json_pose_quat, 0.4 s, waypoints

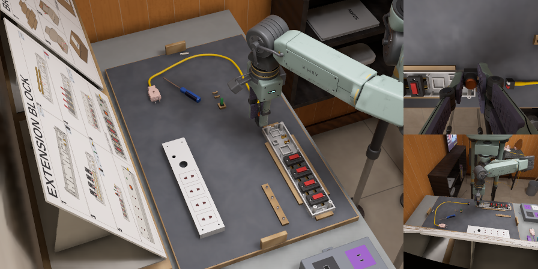R 593 0 97, 0 0 -100, 6 -100 1, 19. Base. Camera 972 861 1124, -17 -63 -76, -96 28 -2
{"arm": {"position": [0.593, 0.000, 0.097], "rotation": [0.002, 1.000, 0.030, 0.002], "gripper": 0.019}, "base": [0.000, 0.000, 0.000]}

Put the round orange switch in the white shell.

{"arm": {"position": [0.551, 0.064, 0.084], "rotation": [0.001, 1.000, 0.030, -0.002], "gripper": 0.013}}
